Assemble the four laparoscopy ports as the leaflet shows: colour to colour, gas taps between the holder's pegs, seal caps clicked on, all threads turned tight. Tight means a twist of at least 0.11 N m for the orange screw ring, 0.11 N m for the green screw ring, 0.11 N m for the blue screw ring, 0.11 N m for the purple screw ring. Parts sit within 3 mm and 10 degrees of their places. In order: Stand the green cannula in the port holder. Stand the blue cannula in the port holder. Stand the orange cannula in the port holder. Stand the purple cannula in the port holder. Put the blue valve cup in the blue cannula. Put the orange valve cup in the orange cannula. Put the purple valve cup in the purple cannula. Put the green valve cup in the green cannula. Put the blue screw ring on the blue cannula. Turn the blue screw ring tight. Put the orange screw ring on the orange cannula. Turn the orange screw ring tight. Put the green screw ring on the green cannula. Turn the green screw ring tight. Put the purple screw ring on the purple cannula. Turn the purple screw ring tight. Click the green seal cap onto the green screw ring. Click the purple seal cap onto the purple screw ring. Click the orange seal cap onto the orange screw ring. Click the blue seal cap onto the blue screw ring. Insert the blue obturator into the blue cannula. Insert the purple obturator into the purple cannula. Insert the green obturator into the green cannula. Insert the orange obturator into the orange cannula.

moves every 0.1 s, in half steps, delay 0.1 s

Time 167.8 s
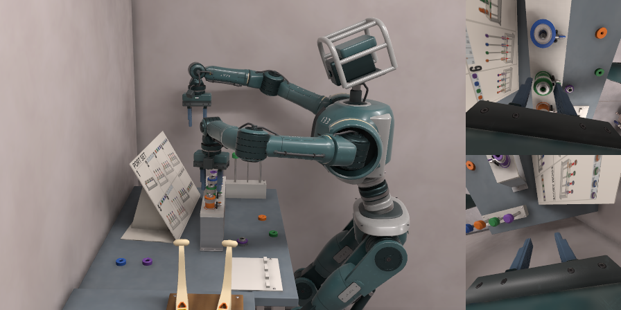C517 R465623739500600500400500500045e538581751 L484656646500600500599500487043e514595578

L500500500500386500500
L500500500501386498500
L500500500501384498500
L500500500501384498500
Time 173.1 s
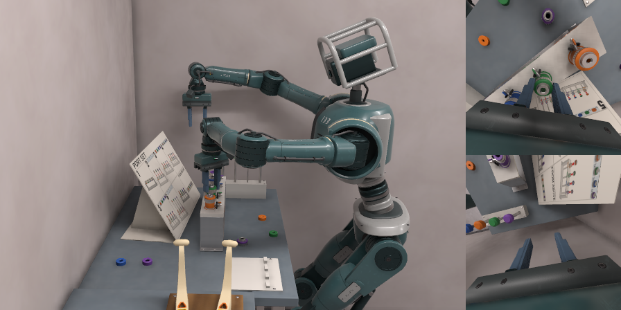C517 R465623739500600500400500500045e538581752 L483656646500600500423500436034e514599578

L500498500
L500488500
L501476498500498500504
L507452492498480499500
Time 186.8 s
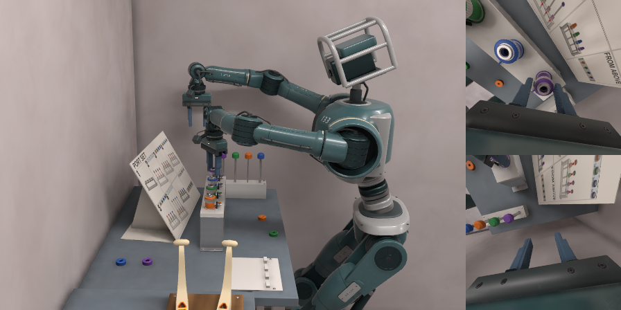C517 R465623739500600500400500500045e538581752 L483656689500600500437500577042e511596619

hold
L500500500500508500500
L500500500500550500500
L500500500500596500500
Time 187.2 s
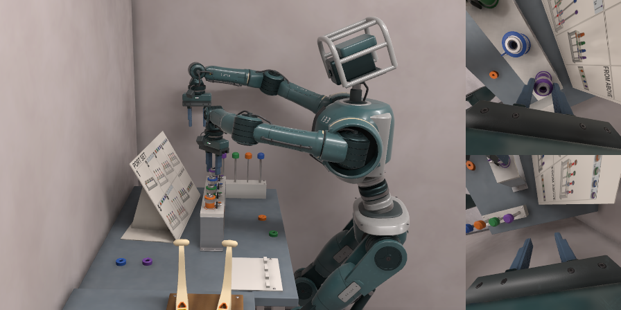C517 R465623739500600500400500500045e538581752 L483656689500600500429500571034e512596619

L501500498500618500500
L501500498500622500500
L501500498499622502500
L500500500499622502500
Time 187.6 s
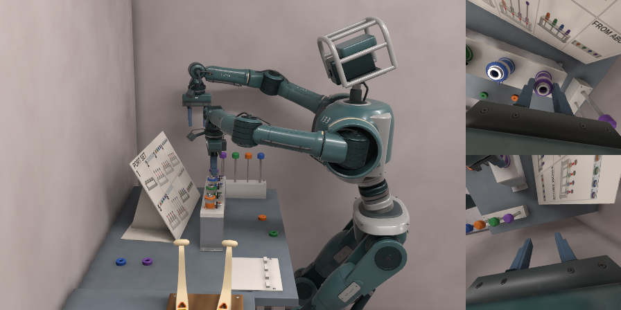C517 R465623739500600500400500500045e538581752 L483656689500600500499500600034e511597619

L500500500500622500500
L500500500500622500500
L501500498499622502500
L501500498501622503500
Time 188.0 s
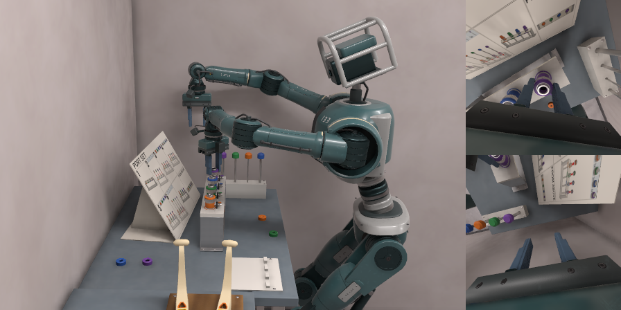C517 R465623739500600500400500500045e538581752 L483656689500600500578500563034e511598619

L501500498500622500500
L500500500500622500500
L500500500499622502500
L500500500499622502500
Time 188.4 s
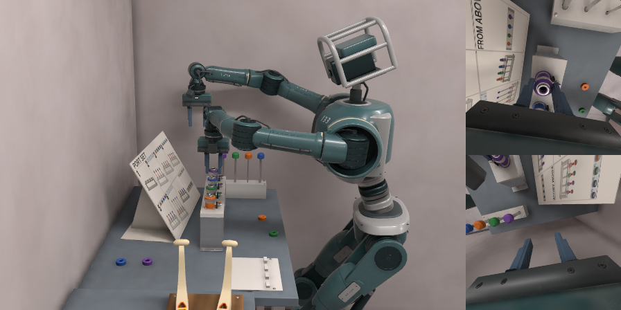C517 R465623739500600500400500500045e538581752 L483656689500600500598500478034e511599619

L500500500499622502500
L500500500500622500500
L500500500500622500500
L501500498499622502500
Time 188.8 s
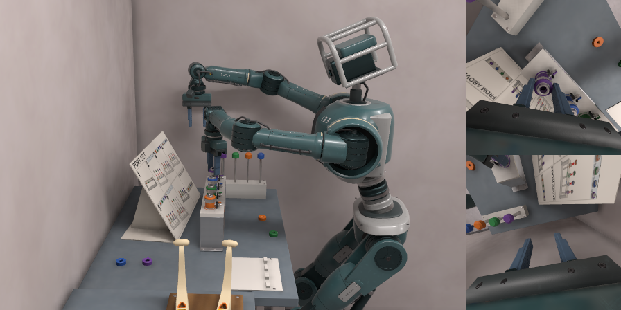C517 R465623739500600500400500500045e538581752 L483656689500600500544500410034e511600619

L501500498499624502500
L500500500500622500500
L500500500500622500500
L500500500499614502510
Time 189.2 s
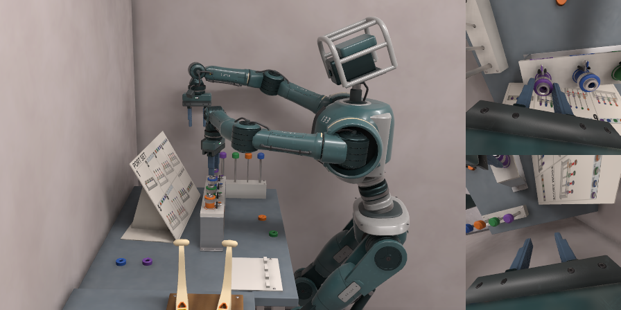C517 R465623739500600500400500500045e538581752 L483656689500600500457500410034e511601619

L500500500499572502509
L500500500500528500500
hold
L500500500500492500500
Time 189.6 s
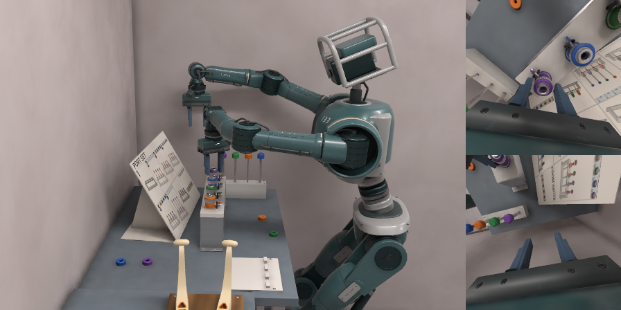C517 R465623739500600500400500500045e538581752 L483656689500600500416500445043e511601619

L500500500500450500500
L500500500500404500500
L500500500501382498500
L500500500501378498500
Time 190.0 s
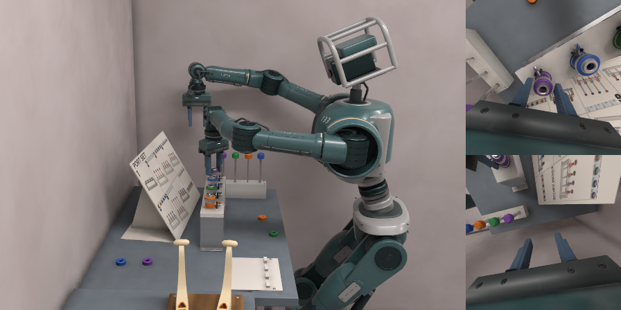C517 R465623739500600500400500500045e538581752 L483656689500600500441500420043e511601619

L500500500501378498500e501490498
L500500500498378499500
L500498500498378499500
L502500501501376498500
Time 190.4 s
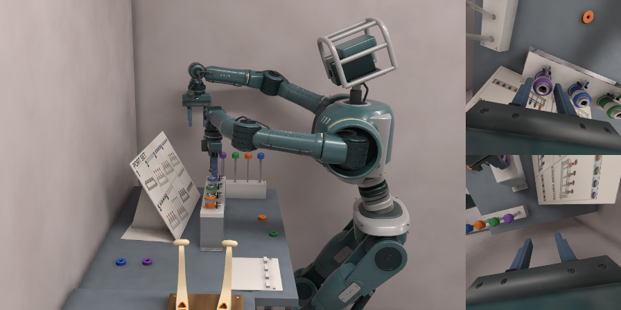C517 R465623739500600500400500500045e538581752 L483656689500600500525500403043e511600619

L500500500501376498500
L498500499500378500500
L500500500500378500500
L500500500500378500500
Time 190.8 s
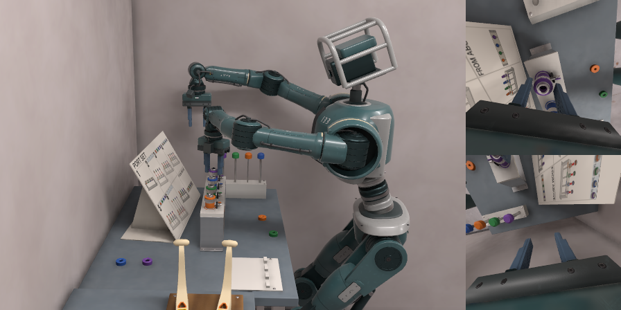C517 R465623739500600500400500500045e538581752 L483656689500600500592500460043e511599619

L500500500501380498500
L500500500501380498500
L500500500501378498500
L500500500500378500500
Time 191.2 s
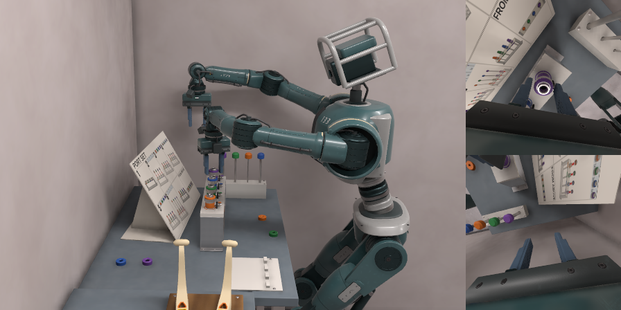C517 R465623739500600500400500500045e538581752 L483656689500600500589500546043e511598619

L500500500498378499500
L500500500499378497500
L500500500501376498500
L500500500500386500482
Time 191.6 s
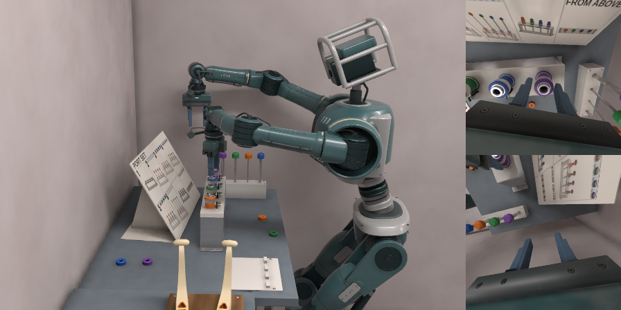C517 R465623739500600500400500500045e538581752 L483656689500600500519500598043e511597620

L500500500500428500500
L500500500
L500500500500496500500
hold
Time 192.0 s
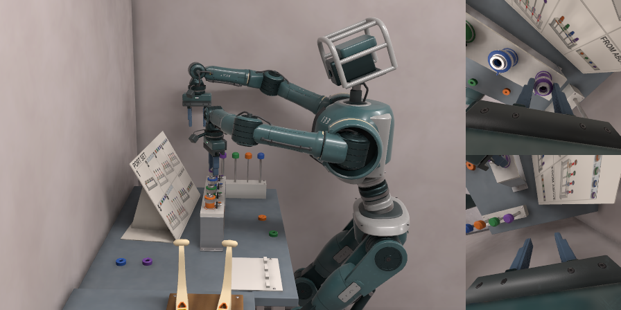C517 R465623739500600500400500500045e538581752 L483656689500600500465500594034e512596619

hold
L500500500500550500500
L500500500500600500500
L501500498499620502500
L501500498499622502500
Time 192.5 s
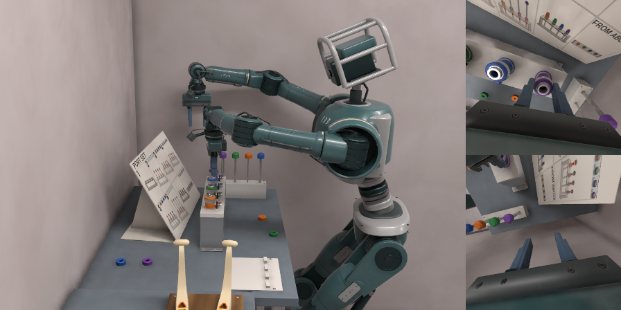C517 R465623739500600500400500500045e538581752 L483656689500600500500500600034e511597619

L501500498500622500500
L500500500500622500500
L500500500500622500500
L500500500499622502500
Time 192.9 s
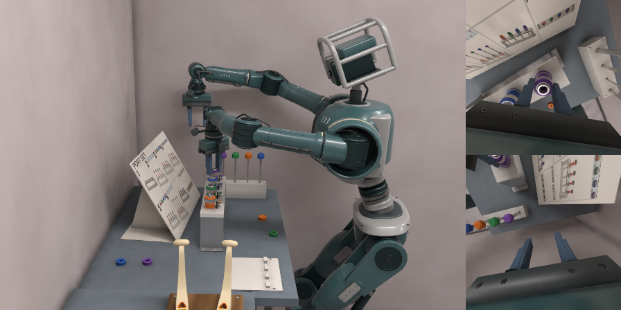C517 R465623739500600500400500500045e538581752 L483656689500600500578500563034e511598619

L500500500501620503500
L500500500500622500500
L500500500500622500500
L500500500500624500500
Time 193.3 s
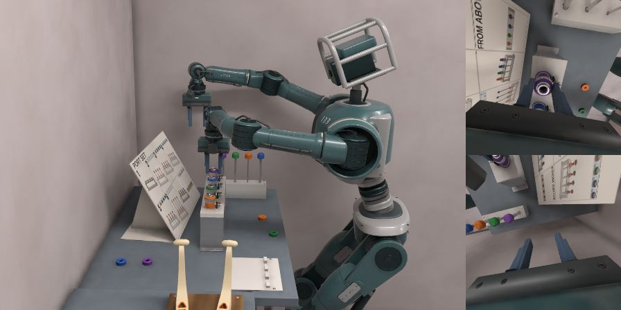C517 R465623739500600500400500500045e538581752 L483656689500600500598500479034e511600619

L501500498500624500500
L500500500499624502500
L500500500499622502500
L500500500500620500500
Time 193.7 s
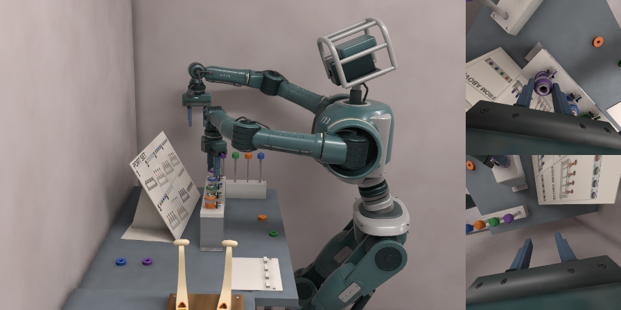C517 R465623739500600500400500500045e538581752 L483656689500600500544500410034e511600619

L501500498500622500500
L501500498500624500500
L501500498499622502500
L500500500499614502510
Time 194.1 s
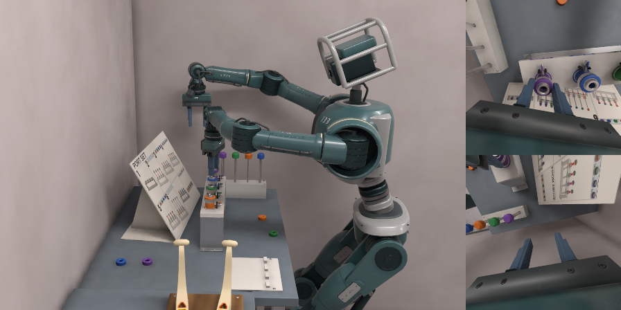C517 R465623739500600500400500500045e538581752 L483656689500600500458500409034e511601619

L500500500500572500509
L500500500500528500500
hold
L500500500500492500500
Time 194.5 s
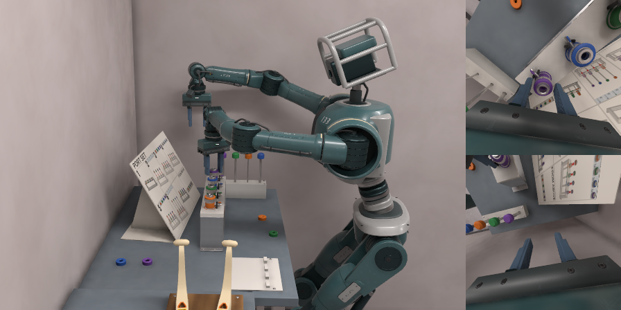C517 R465623739500600500400500500045e538581752 L483656689500600500416500445043e511602619

L500500500500452500500
L500500500498410499500
L500500500499392497500
L500500500501388498500e500492500
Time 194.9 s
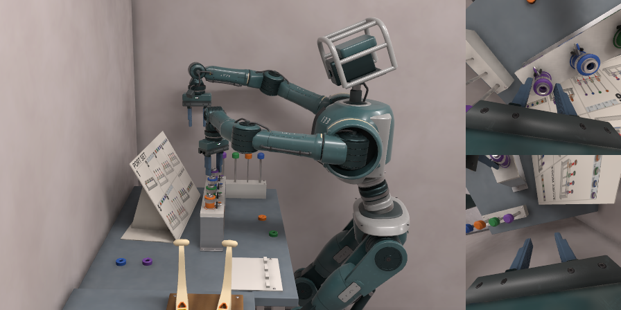C517 R465623739500600500400500500045e538581752 L483656688500600500439500421043e511601619

L500500500500386500500
L500500500500386500500
L502500501501386498500
L500500500501386498500
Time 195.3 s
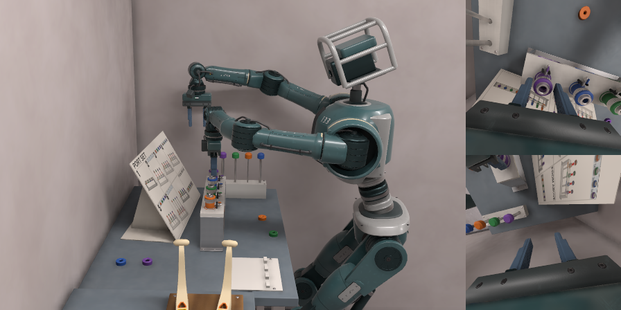C517 R465623739500600500400500500045e538581752 L483656689500600500517500402043e511600619

L500500500500384500500
L500500500500386500500
L500500500501386498500
L500500500501386498500
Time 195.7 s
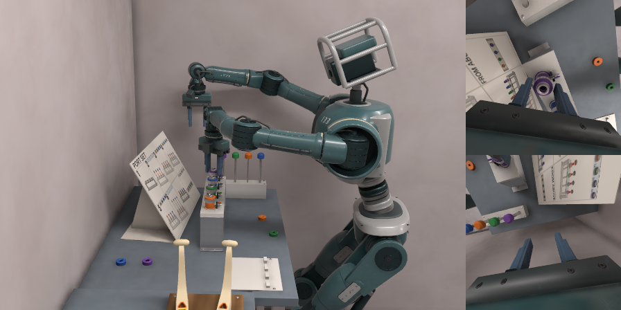C517 R465623739500600500400500500045e538581752 L483656689500600500585500447043e511600619

L500500500500386500500
L500500500498386499500
L500500500501386498500
L500500500501386498500
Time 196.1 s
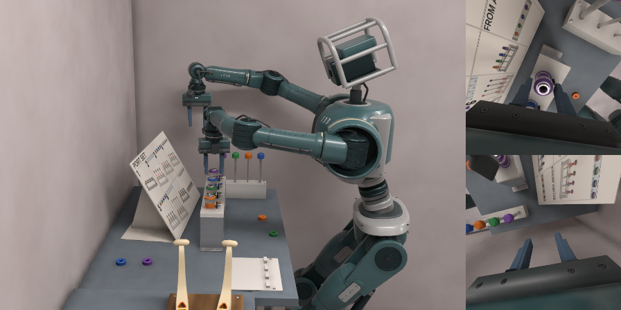C517 R465623739500600500400500500045e538581752 L483656689500600500596500528043e511599619

L500500500500386500500
L500500500500388500500
L500500500501386498500
L500500500501386498500
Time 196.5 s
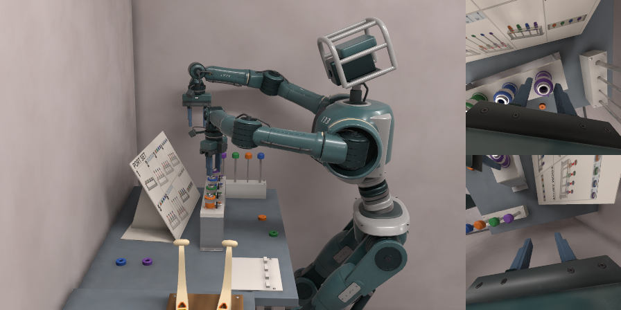C517 R465623739500600500400500500045e538581752 L483656689500600500544500590043e511598619

L500500500499384497500
L500500500498394499482
L500500500500432500500
hold
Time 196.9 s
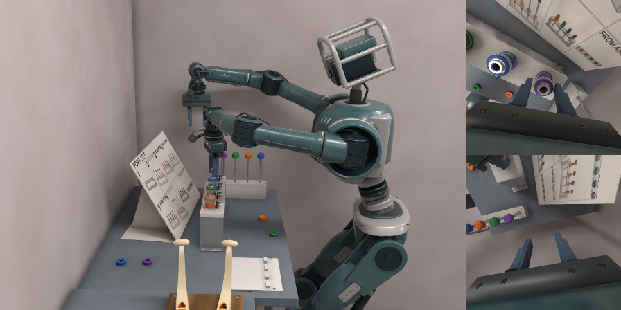C517 R465623739500600500400500500045e538581752 L483656689500600500464500593043e511597619

L501500498500496500500
L500500500500508500500
L500500500500548500500
L500500500500590500500
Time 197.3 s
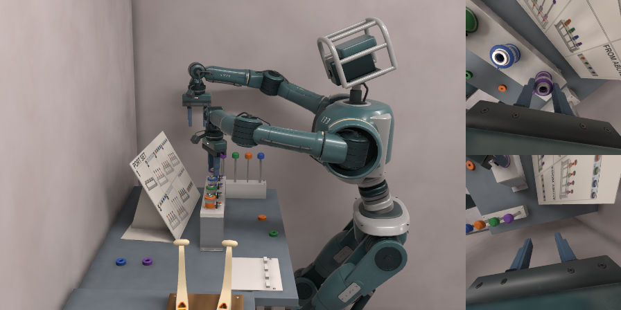C517 R465623739500600500400500500045e538581752 L483656689500600500456500590034e511597619

L500500500499608502500
L500500500499612502500
L501500498499614502500
L501500498500614500500
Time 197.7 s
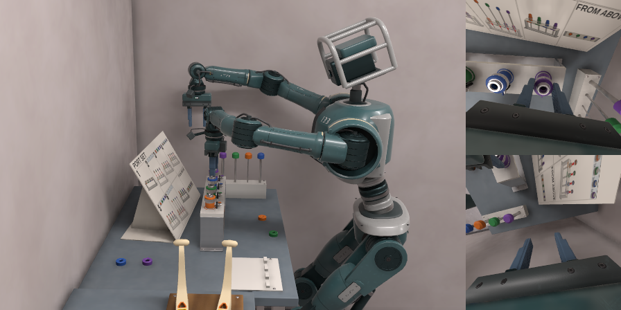C517 R465623739500600500400500500045e538581752 L483656689500600500527500596034e511598619

L500500500500614500500
L500500500500614500500
L500500500499614502500
L500500500499614502500
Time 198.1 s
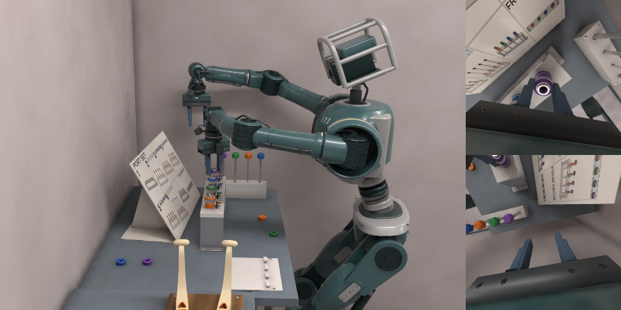C517 R465623739500600500400500500045e538581752 L483656689500600500590500545034e511599619

L500500500500614500500
L500500500500614500500
L500500500502614501500
L501500498502616501500
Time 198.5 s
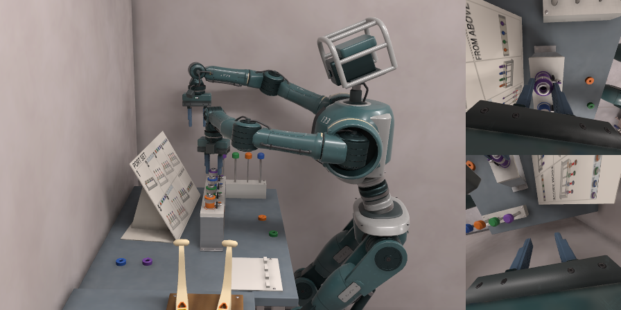C517 R465623739500600500400500500045e538581752 L483656689500600500593500464034e511600619

L500500500500614500500
L500500500499610502500
L500500500499592502500
L501500498500570500500
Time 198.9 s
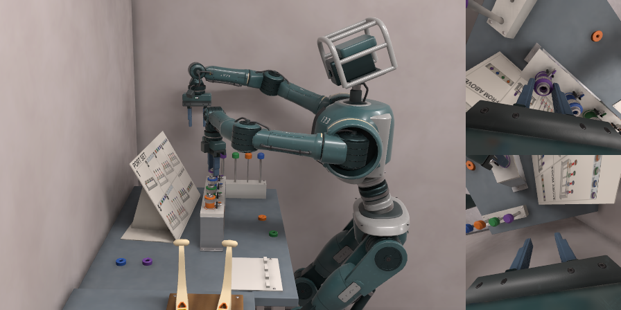C517 R465623739500600500400500500045e538581752 L483656689500600500536500407034e511601619

L501500498500560500500
L500500500500560500500
L500500500500558500500
L500500500500558500500
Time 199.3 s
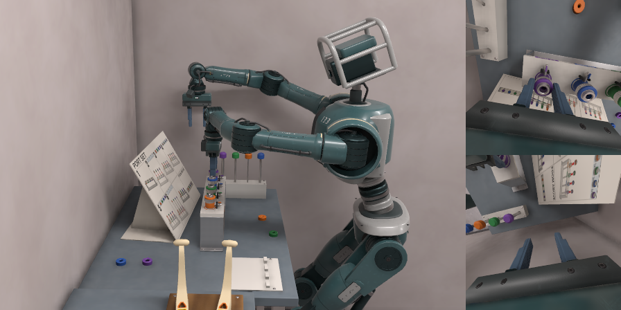C517 R465623739500600500400500500045e538581752 L483656689500600501488501401034e511601619

L500500500500560500500
L501500498499558502500
L501500498499558502500
L501500498500556500500
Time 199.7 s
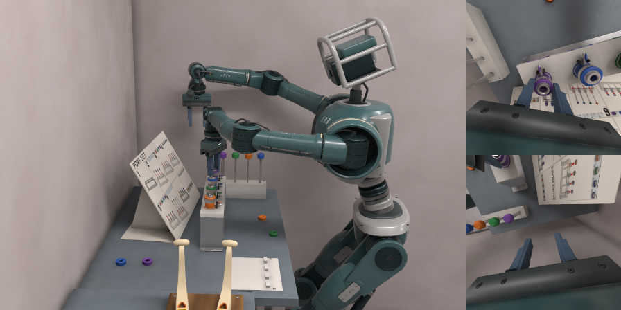C517 R465623739500600500400500500045e538581752 L483656689500600500448500415034e511602619

L501500498498536499500
L500500500500484500500
hold
hold
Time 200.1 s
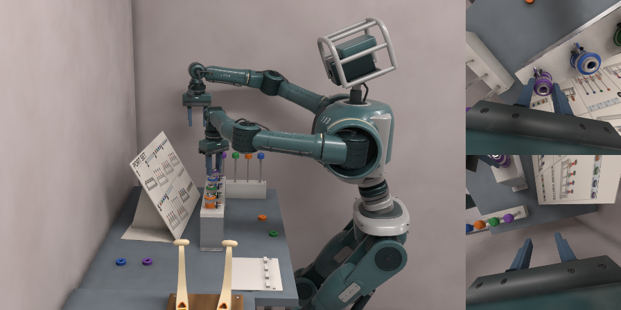C517 R465623739500600500400500500045e538581752 L483656689500600500433500425035e511602619

hold
hold
L500500500500516500500
L500500500500532500500
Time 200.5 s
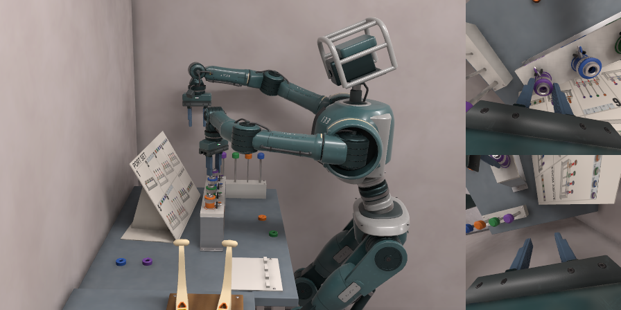C517 R465623739500600500400500500045e538581752 L483656689500600501436500423034e511602619

L500500500498538499500
L498500499497538501500
L498500499500526500500
hold
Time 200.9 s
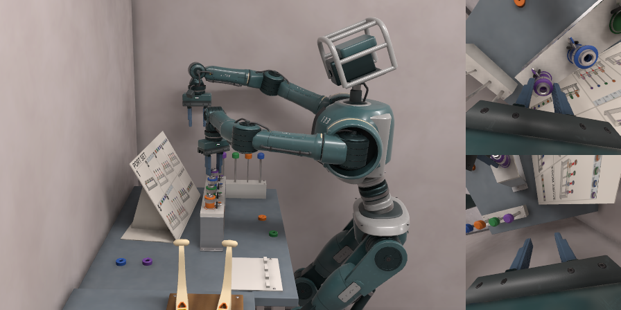C517 R465623739500600500400500500045e538581752 L483656689500600500419500442035e511602620

L501500498500504500500
hold
hold
L501500498500502500512
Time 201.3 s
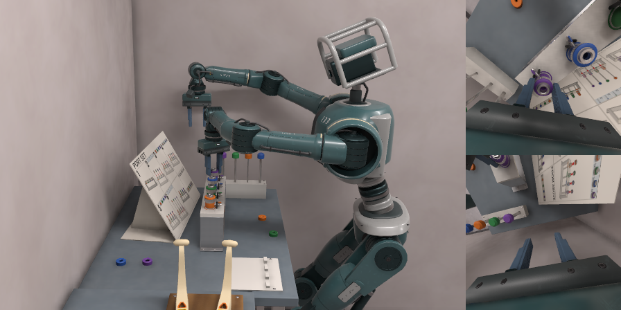C517 R465623739500600500400500500045e538581752 L483656689500600500418500443035e511602619

hold
hold
L500500500500500500500
L500498500
L500490500
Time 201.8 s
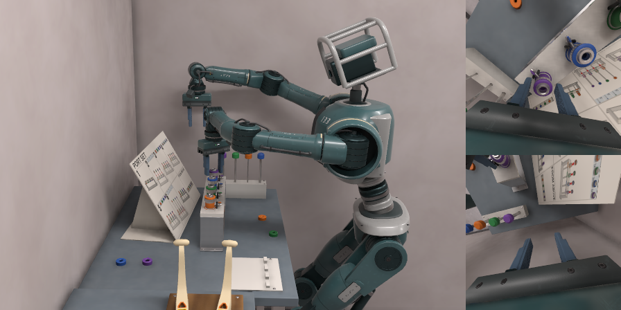C517 R465623739500600500400500500045e538581752 L483656689500600500417500444047e511602619

L500476500500498500500
L499450497500492500500
R501500498 L496430490502484501500
R506504491 L480432458502474501500
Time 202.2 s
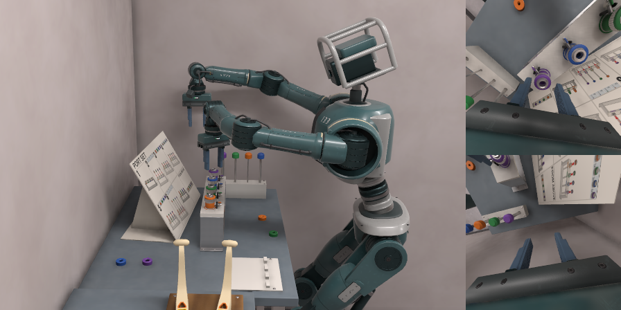C517 R465623739500600500400500500045e538581752 L483649688500600500420500441047e511599619

R514508480 L465450421502466501497
R529518460 L453488395502462501500
R543526440 L451522386502460501500
R557536421 L448540382501460503500
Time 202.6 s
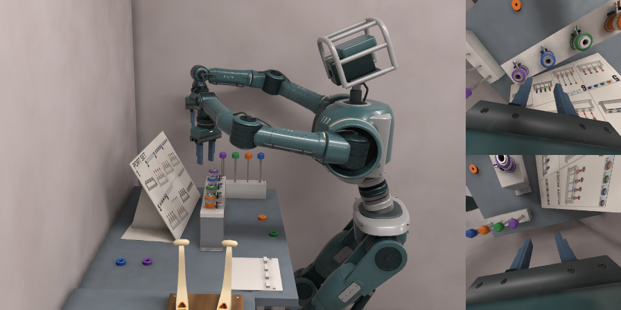C517 R469626733500600500400500500045e540581755 L475642671498600501437500422044e510594606

R565540407 L446540382503460503500
R572544400500500500500 L446540382501460503500
R575546397 L446540382501460503500
R575548397e494498489 L446540382501460503500
